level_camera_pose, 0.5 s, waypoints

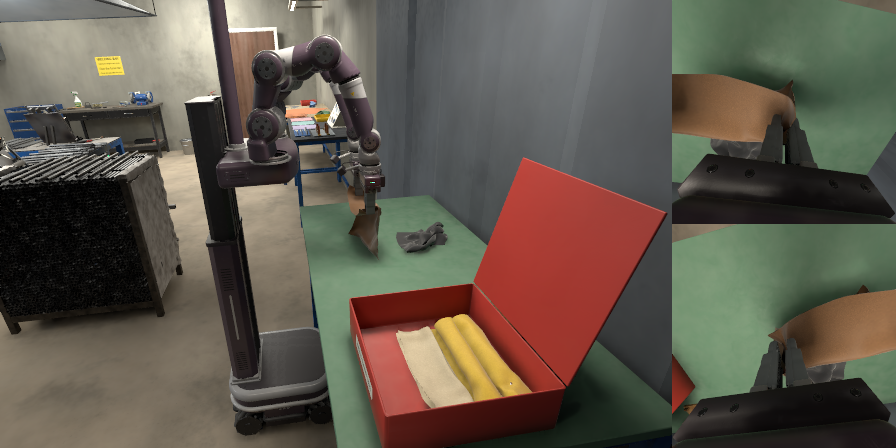R 91 451 1147, -1 100 1, -12 -1 99, 11. L 64 451 1335, -1 100 1, -13 -1 99, 11. Base. Camera 631, -2 40 92, 100 4 0
R523613537499600501488499599011 L516613584499600501487499599011 B500500500

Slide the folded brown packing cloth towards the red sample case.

R523613537499600499488500599007 L516613584499600499487501599008 B500497500
